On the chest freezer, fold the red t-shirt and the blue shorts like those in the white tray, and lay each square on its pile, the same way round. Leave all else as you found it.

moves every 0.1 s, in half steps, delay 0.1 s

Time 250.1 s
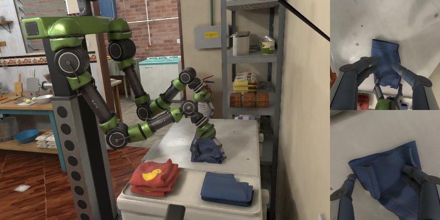C518 R539641520506600501412505547104t500425645i512546646m488546647e437610521 L541614566498600492598500479031t500524645i512477647m488477647e465611608

hold
hold
hold
R494500500
R494492500
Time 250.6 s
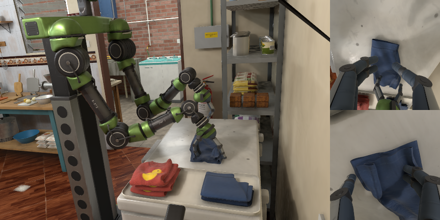C518 R539641519505600501412504547106t500425645i512548646m488548647e438610521 L541614566498600492598500479031t500524645i512477647m488477647e465611608

R496482501
R496472501
R496466501500496500500
R493466502500492500500
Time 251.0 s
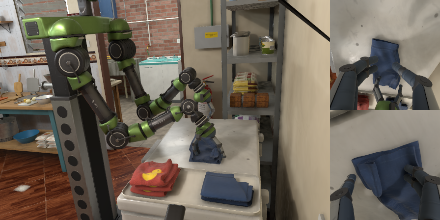C518 R539640520506600501412504547108t500425645i512551647m488550647e437610521 L541614566498600492598500479031t500524645i512477647m488477647e465611608

R491474502499488502500
R491480502500490500500
R494488500500492500500
R496494501
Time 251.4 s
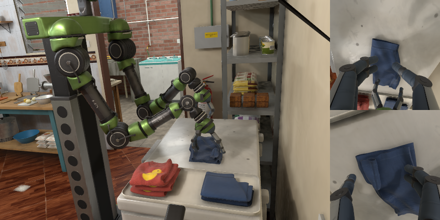C518 R538635520505600501410504543109t500425645i512551647m488550647e438610521 L541614566498600492598500479031t500524645i512477647m488477647e465611608

hold
hold
Rt500503499i500492500m500491500
Rt500508502i500487500m500487500
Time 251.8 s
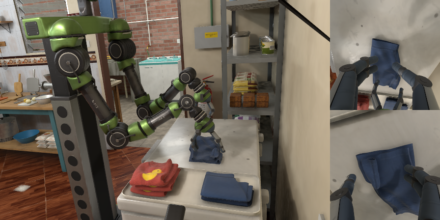C518 R538634520505600501409504541108t500425645i512551647m488550647e438610521 L541614566498600492598500479031t500524645i512477647m488477647e465611608

Rt500527507
Rt500530506
Rt500530504
Rt500530500m500499500
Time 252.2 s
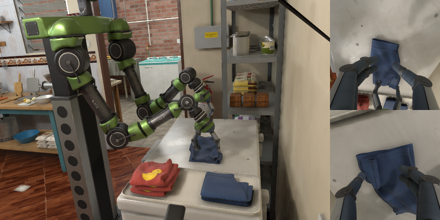C518 R538634520505600501409504541071t500451651i512539647m488538647e438610521 L541614566498600492598500479031t500524645i512477647m488477647e465611608

Rt500529497
Rt500529494
Rt500522493
hold
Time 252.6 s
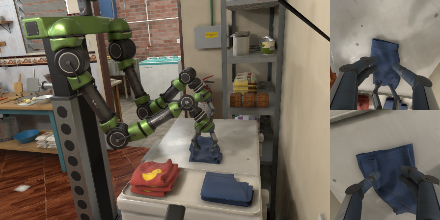C518 R538634520505600501409504541036t500485648i512538647m488538647e438610521 L541614566498600492598500479031t500524645i512477647m488477647e465611608

hold
R498502499
R498506499
R498514501
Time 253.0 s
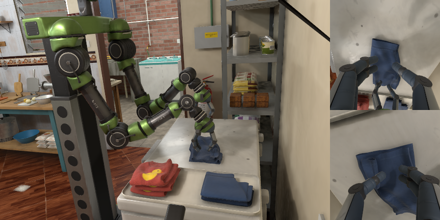C518 R538635520505600501409504541027t500494644i512538647m488538647e438610521 L541614566498600492598500479031t500524645i512477647m488477647e465611608

R498518501
R498522501
R498524499
R498524499
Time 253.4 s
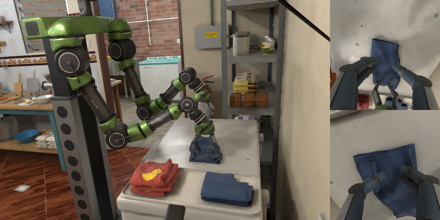C518 R537638520505600501409504541027t500494644i512538647m488538647e437610521 L541614566498600492598500479031t500524645i512477647m488477647e465611608

R498522499
R498518499500500500500
R498516499
hold
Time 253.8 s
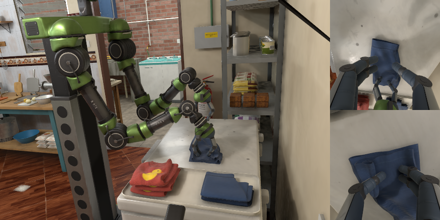C518 R537641520505600501409504541027t500494644i512538647m488538647e436611521 L541614566498600492598500479031t500524645i512477647m488477647e465611608

hold
hold
R498506499500500500500
hold
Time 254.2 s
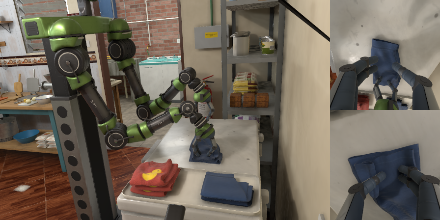C518 R537641520505600502409503541027t500494644i512538646m488538647e436610521 L540614566498600492598500479031t500524645i512477647m488477647e465611608

hold
Rt500485501
Rt500482503
Rt500472506
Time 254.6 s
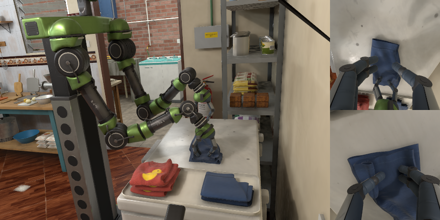C518 R537642520504600502409503541033t500488645i512538646m488537647e436610521 L541614566498600492598500479031t500524645i512477647m488477647e465611608

Rt500471504
Rt500471502
Rt500471500
Rt500472498
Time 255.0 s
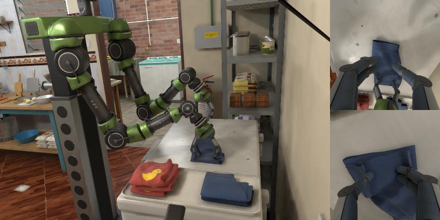C518 R537641520505600502409503541055t500463649i512534646m488536646e436610521 L540614566498600492598500479031t500524645i512477647m488477647e465611608

Rt500476497
Rt500479497
Rt500484498
Rt500489498
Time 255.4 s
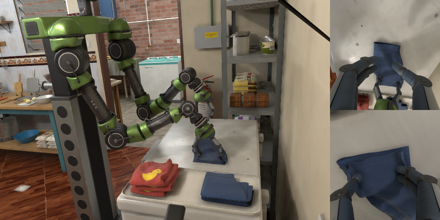C518 R538642520505600502409503541081t500437647i512533646m488536646e436610521 L541614566498600492598500479031t500524645i512477647m488477647e465611608

Rt500492498
hold
hold
Rt500498500
hold
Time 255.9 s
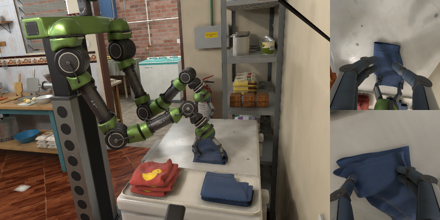C518 R538642520504600502409503541090t500427646i512534646m488536646e436610521 L541614566498600492598500479031t500524645i512477647m488477647e465611608

Ri500518500m500517500
hold
hold
Ri500511501
hold
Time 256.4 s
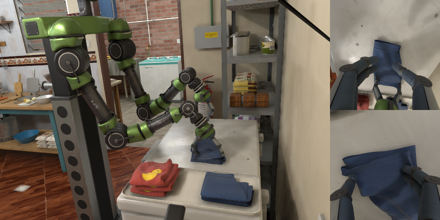C518 R538642520504600502409503541103t500427646i512546646m488549646e436610521 L541614566498600492598500479031t500524645i512477647m488477647e465611608

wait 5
R496504501
R496500501
R496492501
R498484501
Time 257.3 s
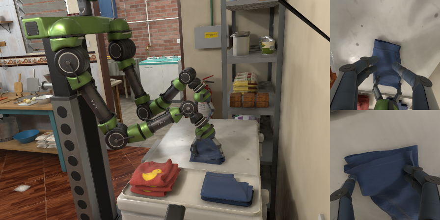C518 R538641520504600502409503541106t500427646i512549647m488551646e436610521 L541614566498600492598500479031t500524645i512477647m488477647e465611608

R498476501
R498470501501502498500
R498464501500510500500
R498462501502520501500
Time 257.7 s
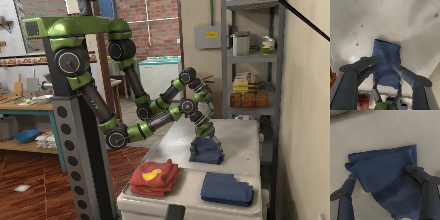C518 R537639520504600502409503541108t500427646i512552647m488552646e437610521 L541614566498600492598500479031t500524645i512477647m488477647e465611608

R499462502501532502500
R499464504503540503500
R500464506503544503500
R497462510503544503500
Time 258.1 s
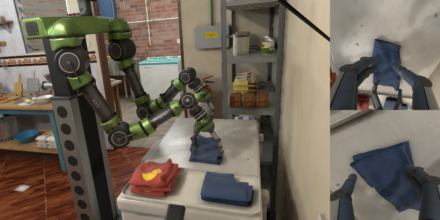C518 R537633520504600502416502554108t500427646i512552647m488552646e440609522 L541614566498600492598500479031t500524645i512477647m488477647e465611608

R497462512503544505500
R498460514503544505500
R498462514503544505500
R500460516503544503500
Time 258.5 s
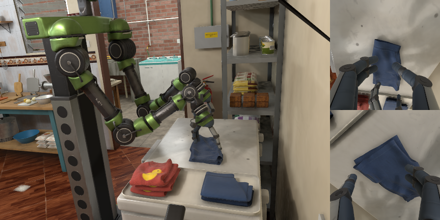C518 R537627522503600503432499573108t500427646i512552647m488552646e445606524 L541614566498600492598500479031t500524645i512477647m488477647e465611608

R498464516503542503500
R498466514503536503500
R497474512501528502500
R498482508501520502500
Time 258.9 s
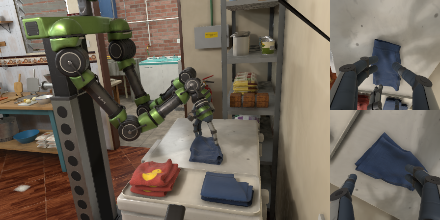C518 R537621524502600505451497587108t500427646i512552647m488552646e451603526 L541614566498600492598500479031t500524645i512477647m488477647e465611608

hold
R498494501
hold
hold
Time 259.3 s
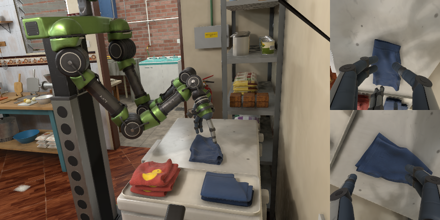C518 R537619525501600505459496591108t500427646i512552647m488552646e453602527 L541614566498600492598500479031t500524645i512477647m488477647e465611608

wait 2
R498500499 L498496499
L498490499
Re496488499 L498480499e502484499
R498500499e492480498 L498470499e502474499
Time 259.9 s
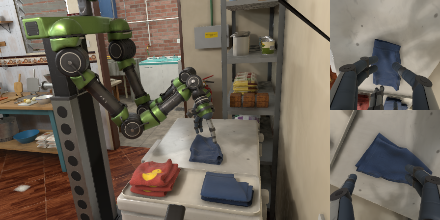C518 R537619525501600505459496591108t500427646i512552647m488552646e453602527 L541613566498600492598500479031t500524645i512477647m488477647e465611608

Re488470499 L498462499e500462500
Re486466498 L498458499e500458500
Re484462498 L498452501e500452500
Re484458498 L498448499e500448500
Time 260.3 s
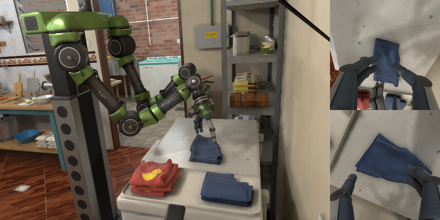C518 R537619525501600505459496591108t500427646i512552647m488552646e451598527 L541607566498600492598500479031t500524645i512477647m488477647e465606608

Re484456498 L498446499e500446500
Re484454498 L498444499e500446500
Re486454498 L498444499e500444500
Re486454498 L498446501e500446500
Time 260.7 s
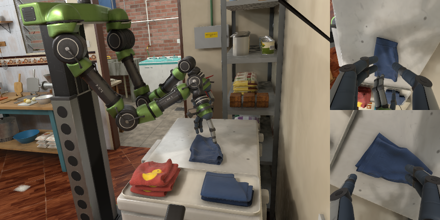C518 R537619525501600505459496591108t500427646i512552647m488552646e449591526 L541599566498600492598500479031t500524645i512477647m488477647e465597608

Re488456499 L498450501e500450500
Re490462497 L496456501e500456500
Re494466498 L496464499e500464500
Re496474499 L498470499e500472500
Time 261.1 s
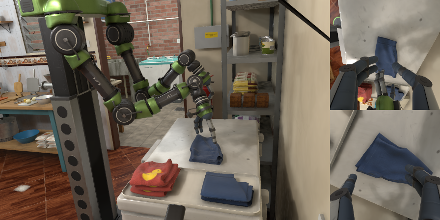C518 R537619525501600505459496591108t500427646i512552647m488552646e447584526 L541591566498600492598500479031t500524645i512477647m488477647e465589608

R498496499 L498478499e501480498
hold
hold
R498498501
